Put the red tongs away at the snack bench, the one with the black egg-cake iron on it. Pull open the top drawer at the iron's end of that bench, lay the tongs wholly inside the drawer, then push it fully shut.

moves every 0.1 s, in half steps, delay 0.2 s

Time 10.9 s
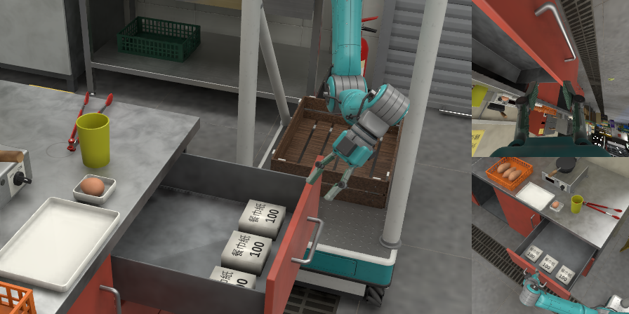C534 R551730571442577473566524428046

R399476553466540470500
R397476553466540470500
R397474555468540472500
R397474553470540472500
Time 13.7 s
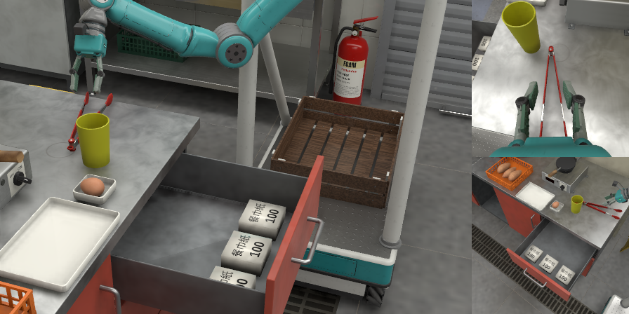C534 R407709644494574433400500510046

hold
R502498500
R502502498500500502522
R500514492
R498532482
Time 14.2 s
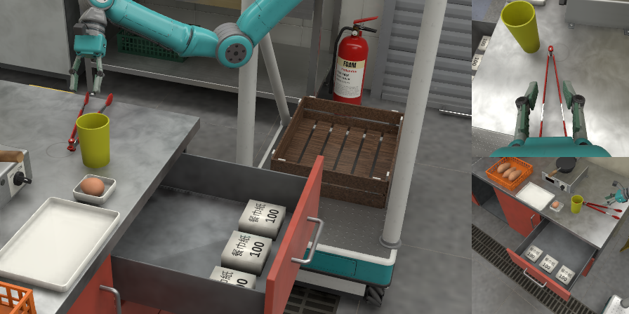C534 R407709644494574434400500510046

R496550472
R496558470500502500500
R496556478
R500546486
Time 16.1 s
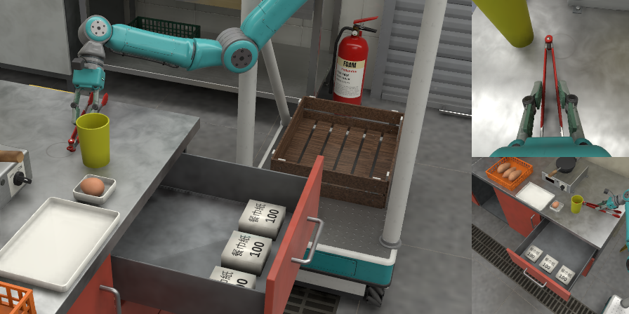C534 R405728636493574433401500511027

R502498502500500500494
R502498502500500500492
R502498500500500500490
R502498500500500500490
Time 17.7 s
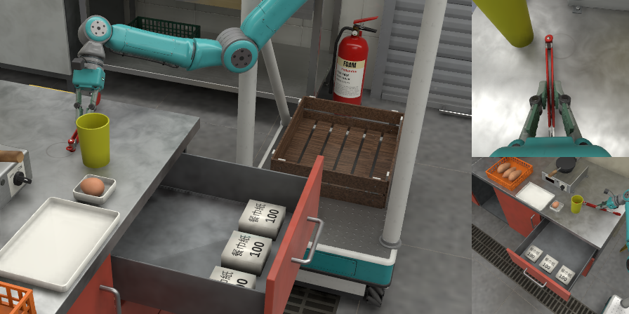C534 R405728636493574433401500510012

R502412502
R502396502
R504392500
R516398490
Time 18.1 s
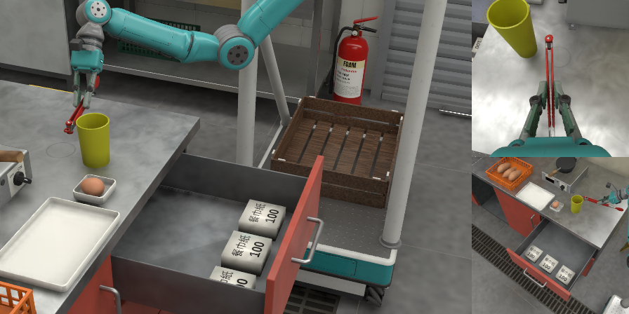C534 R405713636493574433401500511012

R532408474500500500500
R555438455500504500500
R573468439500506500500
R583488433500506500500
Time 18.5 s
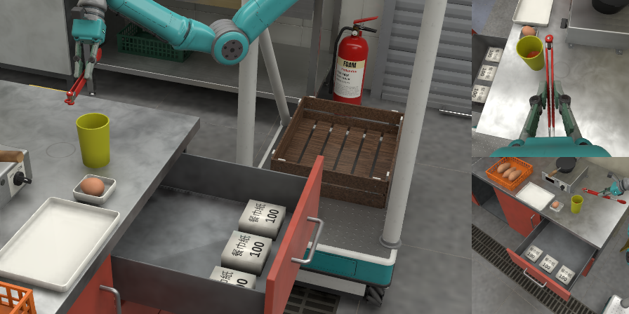C534 R410692632492574433401500512012

R583494433500506500500
R581496431500506500500
R581498431500506500500
R583498433500506500500
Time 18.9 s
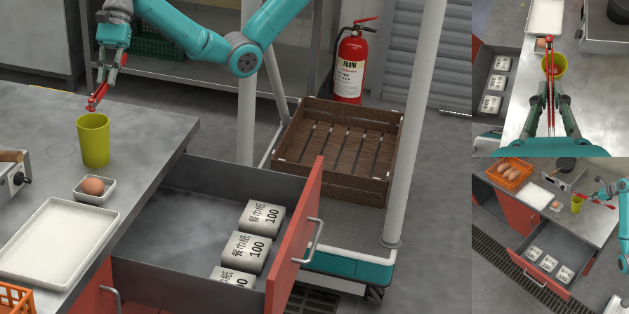C534 R425690619489574434401500516012

R583496433498506500500
R583496433498506498500
R583498433500506498500
R581504433500506500500
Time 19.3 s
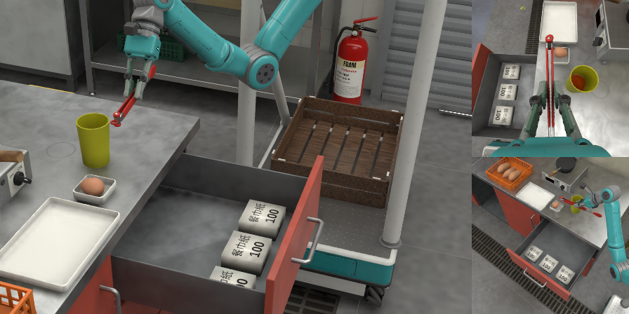C534 R445690602485574435402500522012

R581512433500506500500
R577526437500508500500
R573542441
R563560449498504500500
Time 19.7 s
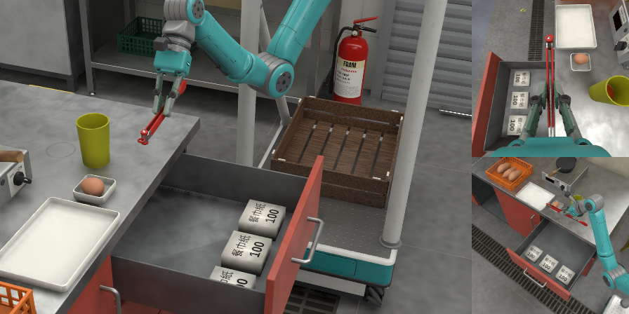C534 R463693587482574436404500527012

R551578459
R536590473
R526596482
R514594492
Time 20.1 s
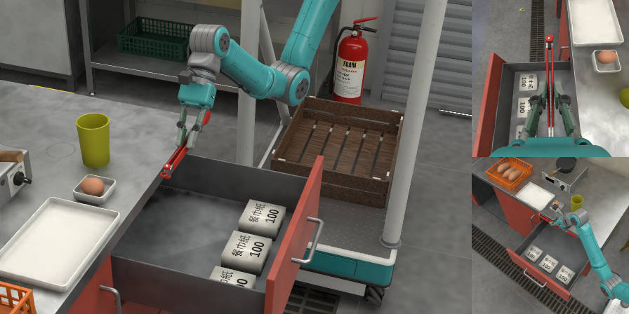C534 R475708576480574436405500530012

R506588498
R500568502
R500542504
R500520504
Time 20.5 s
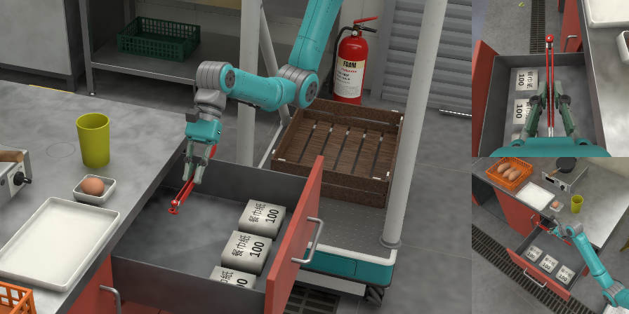C534 R478728573480574436404501530012

hold
hold
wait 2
R500512502
R500530502
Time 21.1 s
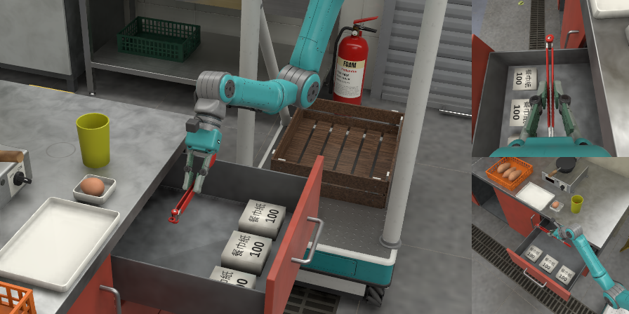C534 R478733574480574436405500530012

R500554502
R500574502
R502590502
R502594502
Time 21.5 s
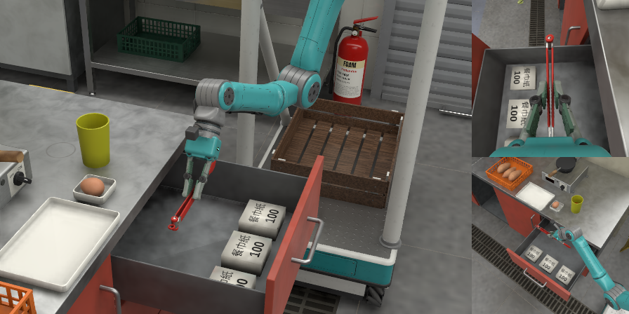C534 R478738573480574436405500530012

R502598502
R502598504
R502594504
R502586502
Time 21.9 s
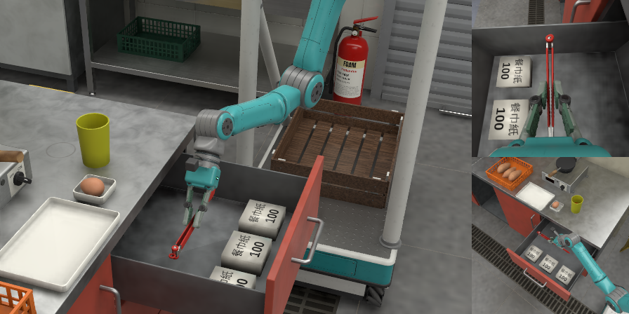C534 R478758573480574436405500530012

R502566502
R500544502
R500530502
R500520502
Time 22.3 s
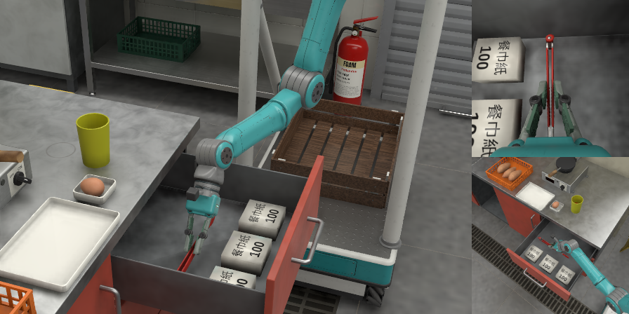C534 R478780574480574436405501530012

R502508502
hold
R500498500
hold
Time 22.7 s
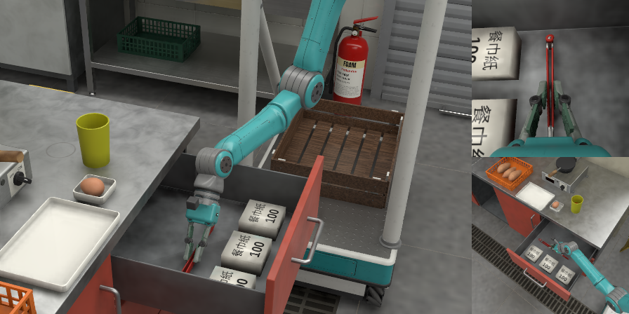C534 R478786574480574436405500530012

hold
R502496502500500500540
R502496502500500500540
R500498502500500502540
R500498502500500502540
R500496502500500500540
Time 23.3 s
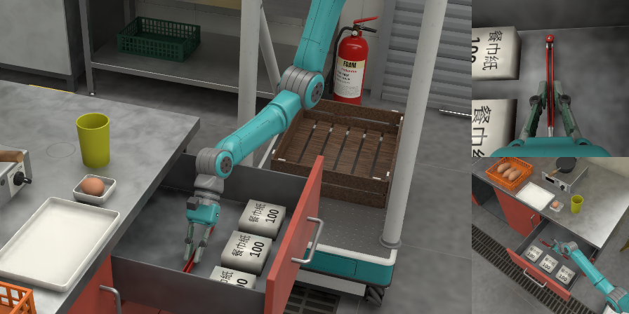C534 R478786574480574436405500530012

R500496500500500500529
R500496500
hold
hold
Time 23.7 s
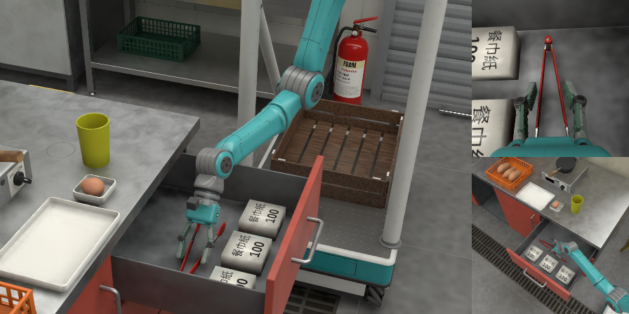C534 R478786574480574436405500530052

hold
R502494502
R502480502
R502460502
R502432504
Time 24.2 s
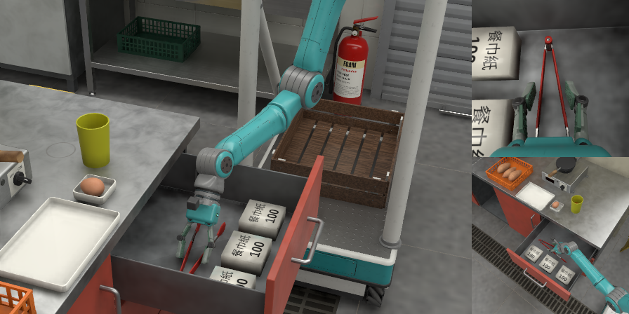C534 R478785574480574436405500530054

R506408504
R520396502504498504500
R534398500508492510500
R542414499518480524500
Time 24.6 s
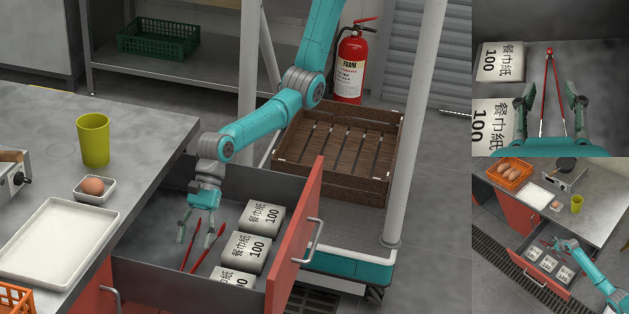C534 R479772574480574436405500530054

R546432495527470538500
R554444491533466544500
R562448491535466545500
R570446489537466543500
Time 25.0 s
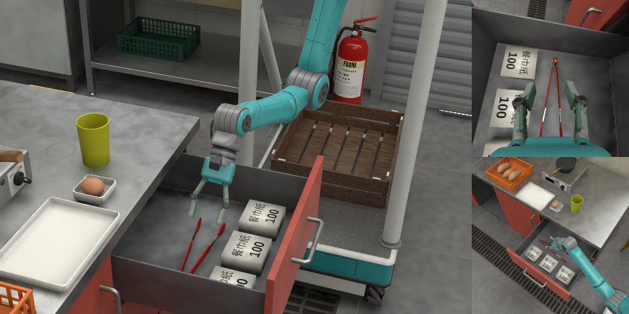C534 R487753574474578442403479516054

R578444487539466543500
R586442485541468543500
R594442485541468541500
R606448486543470537500
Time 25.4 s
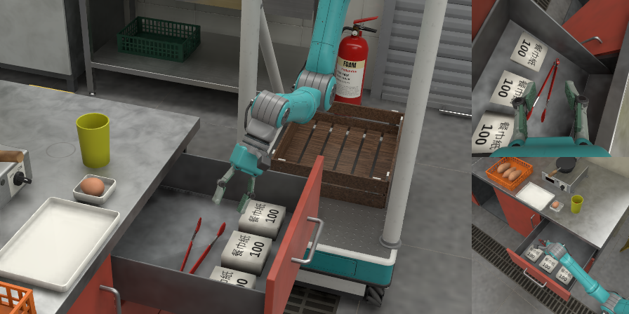C534 R500743572463581454413452487054

R614456484544472535500
R620472484546472531500
R622486486546474527500
R622508488548476525500
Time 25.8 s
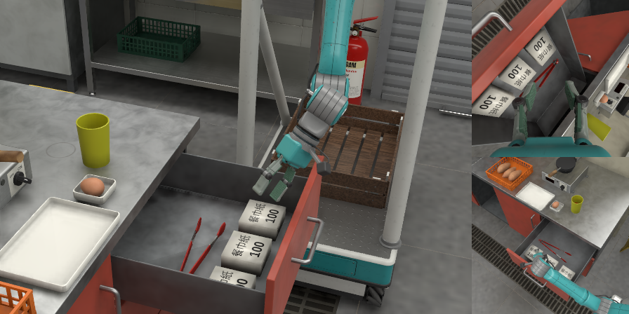C534 R524731568446579471440440447054

R614530490550478523500
R584560495556484519500
R552586503560492517500
R518596506558498515500
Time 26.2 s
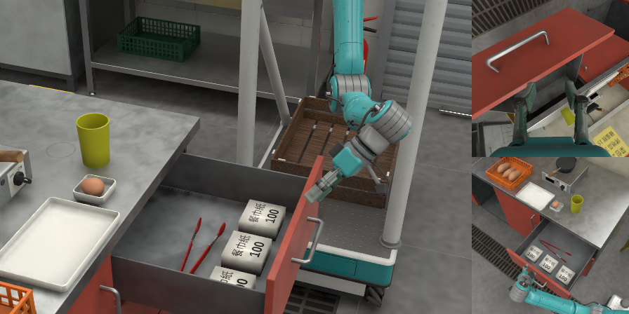C534 R550733565435575488464454419054

R496590508552500511500
R488568510538500507500
R492544508524500504500
R496520504512500500500
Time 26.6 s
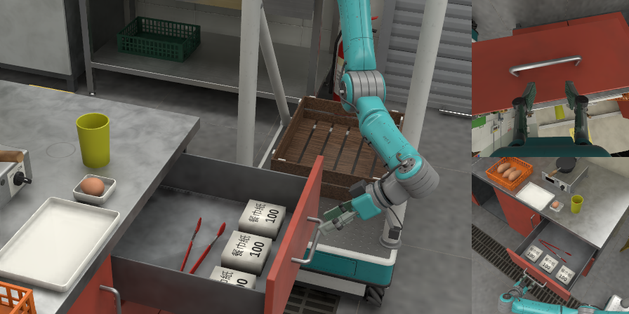C534 R556753565426565516470489405054

hold
hold
hold
hold
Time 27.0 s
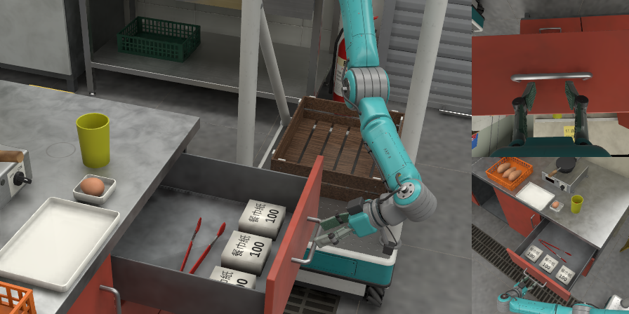C534 R555759566425561524470500405054

hold
R498498502
hold
hold
hold
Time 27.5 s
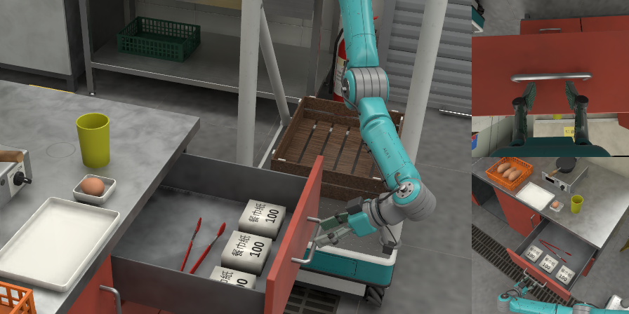C534 R554759566425562524470500405054

R488496506
R476496510
R466498514
R460498515
R456498517
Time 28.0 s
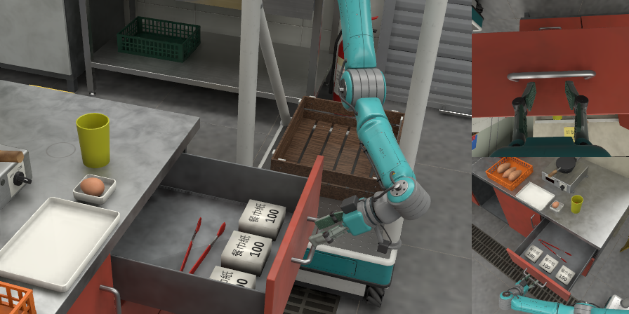C534 R551759567425562524470500405054

R452496517
R440498521
R426498525
R414498529
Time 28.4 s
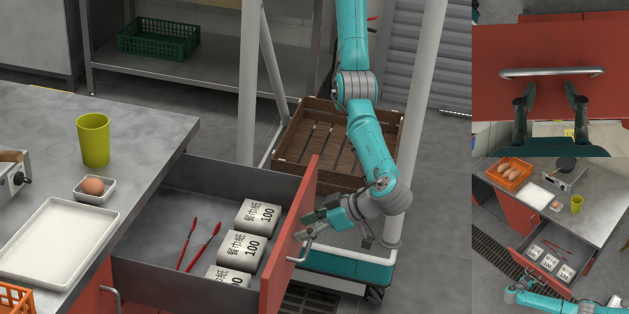C534 R541759571425562524470500405054

R406498531
R402498533
R400498533
R400498533
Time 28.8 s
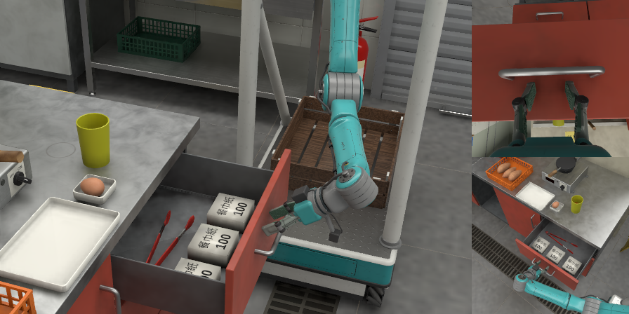C534 R525759576425562524470500405054

R402496533
R404496533
R404498533
R404498533
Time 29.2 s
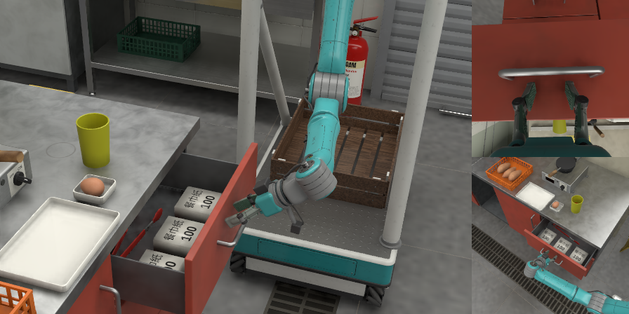C534 R503759582425562524470500405054

R404498533
R406498531
R412498531
R426496527
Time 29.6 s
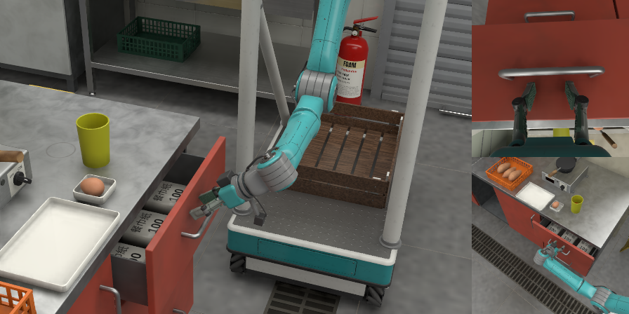C534 R479759590425562524470500405054

R440496521
R456496515
R470496512
R484498506
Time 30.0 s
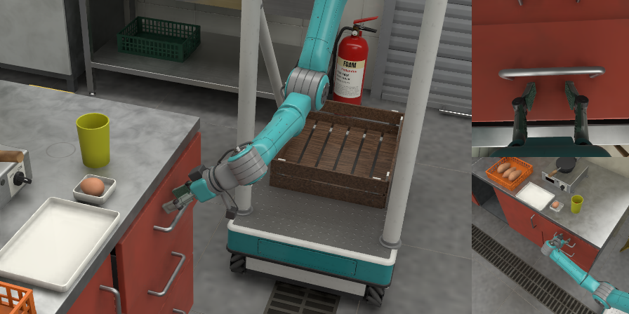C534 R465759595425562524470500405054

R490498504
R494496504
R494496504
R494498504
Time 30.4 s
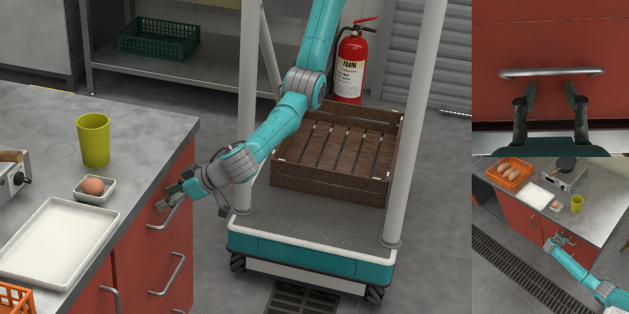C534 R461759596425562524470500405054

R494498504
hold
hold
R512490498500500500540
R528482492500500500540
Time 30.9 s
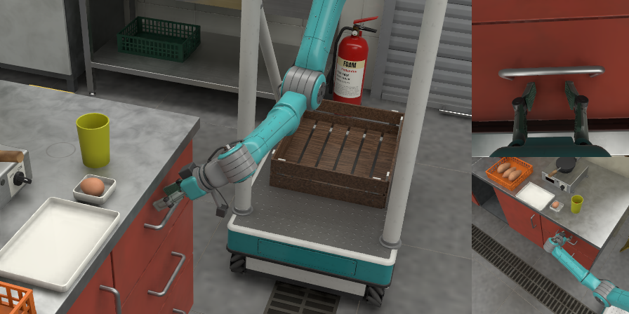C534 R459759596425562524470500405054

R552472485500500500540
R570462479500500502540
R578458477
R574460477
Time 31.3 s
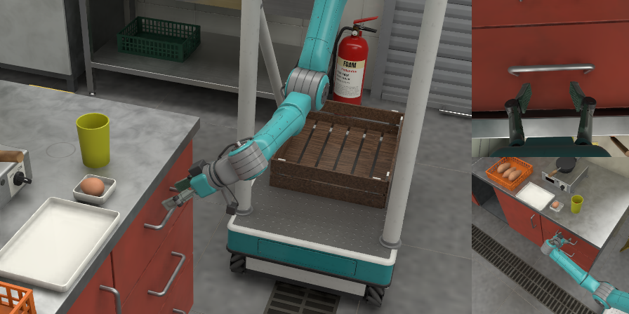C534 R468755594425562523470500405078

R558468483
R538478489
R518488496
hold
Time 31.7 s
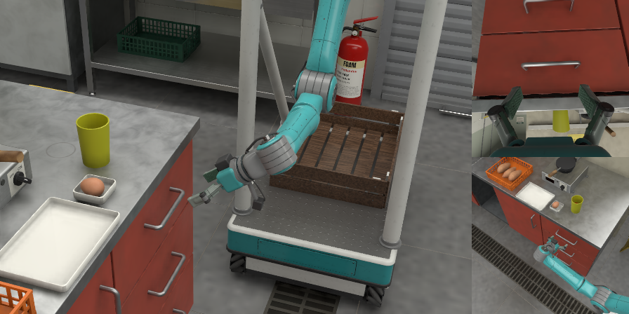C534 R482747589424561523470500405096

hold
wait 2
R502498500
hold
R500496502
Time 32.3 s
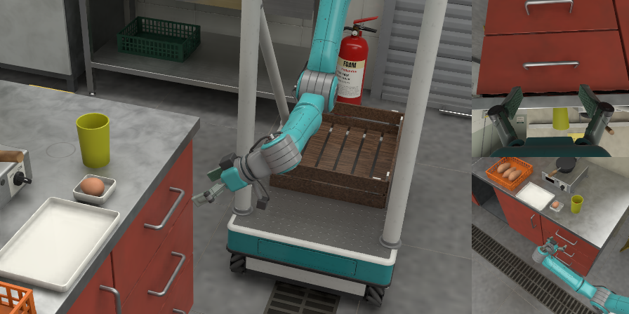C534 R483747589425561524470500405096

hold
hold
hold
hold
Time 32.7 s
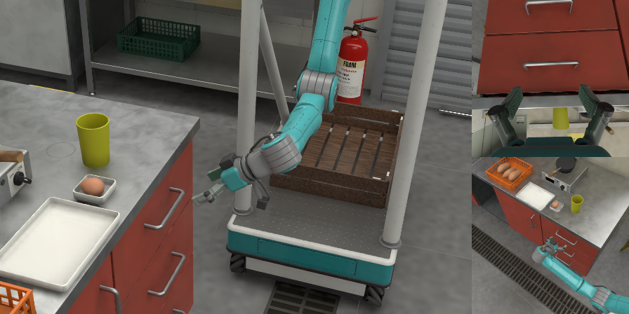C534 R483747589425561524470500405096

hold
hold
hold
hold
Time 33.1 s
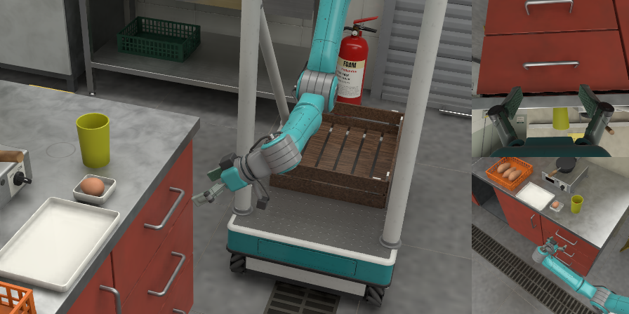C534 R483747589425561524470500405096

hold
